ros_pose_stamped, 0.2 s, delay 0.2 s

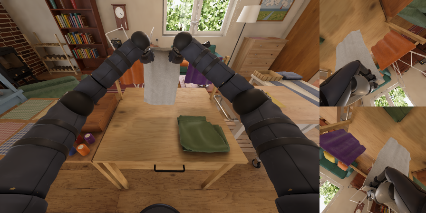R 801 -105 1277, 99 -1 14, 14 0 -99, 0, tips 16 37 125, 21 49 125, 7 48 126, -12 47 122, -27 49 109. L 802 87 1278, 99 -1 14, -14 0 99, 0, tips 16 -40 125, 21 -52 126, 6 -48 126, -12 -49 123, -28 -50 109. Base. Head 0 41. Camera 135 0 1439, 75 0 -66, 0 -100 0
right_pose: {position: {x: 0.8008, y: -0.1046, z: 1.2771}, orientation: {x: -0.461, y: 0.465, z: -0.538, w: 0.531}}
right_gripper: {position: 0.0000}
right_thumb: {thumb_x: 0.0157, thumb_y: 0.0370, thumb_z: 0.1248}
right_index: {index_x: 0.0212, index_y: 0.0487, index_z: 0.1251}
right_middle: {middle_x: 0.0067, middle_y: 0.0484, middle_z: 0.1259}
right_ring: {ring_x: -0.0124, ring_y: 0.0468, ring_z: 0.1215}
right_little: {little_x: -0.0272, little_y: 0.0490, little_z: 0.1092}
left_pose: {position: {x: 0.8017, y: 0.0868, z: 1.2778}, orientation: {x: 0.463, y: 0.462, z: 0.532, w: 0.537}}
left_gripper: {position: 0.0000}
left_thumb: {thumb_x: 0.0156, thumb_y: -0.0395, thumb_z: 0.1252}
left_index: {index_x: 0.0209, index_y: -0.0518, index_z: 0.1260}
left_middle: {middle_x: 0.0063, middle_y: -0.0483, middle_z: 0.1257}
left_ring: {ring_x: -0.0124, ring_y: -0.0486, ring_z: 0.1227}
left_little: {little_x: -0.0279, little_y: -0.0496, little_z: 0.1088}
base: {forward: 0.0000, left: 0.0000, turn_left: 0.000}
head: {pan: 0.000, tilt: 0.722}

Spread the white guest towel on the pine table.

right_pose: {position: {x: 0.8538, y: -0.0983, z: 1.2460}, orientation: {x: -0.470, y: 0.474, z: -0.530, w: 0.523}}
right_thumb: {thumb_x: 0.0197, thumb_y: 0.0755, thumb_z: 0.1044}
right_index: {index_x: 0.0183, index_y: 0.0277, index_z: 0.1140}
right_middle: {middle_x: 0.0049, middle_y: 0.0366, middle_z: 0.1188}
right_ring: {ring_x: -0.0123, ring_y: 0.0464, ring_z: 0.1212}
right_little: {little_x: -0.0276, little_y: 0.0497, little_z: 0.1092}
left_pose: {position: {x: 0.8553, y: 0.0915, z: 1.2467}, orientation: {x: 0.476, y: 0.471, z: 0.521, w: 0.529}}
left_thumb: {thumb_x: 0.0203, thumb_y: -0.0788, thumb_z: 0.1038}
left_index: {index_x: 0.0192, index_y: -0.0307, index_z: 0.1157}
left_middle: {middle_x: 0.0048, middle_y: -0.0367, middle_z: 0.1195}
left_ring: {ring_x: -0.0121, ring_y: -0.0478, ring_z: 0.1220}
left_little: {little_x: -0.0278, little_y: -0.0495, little_z: 0.1087}
base: {forward: 0.0002, left: 0.0000, turn_left: 0.000}
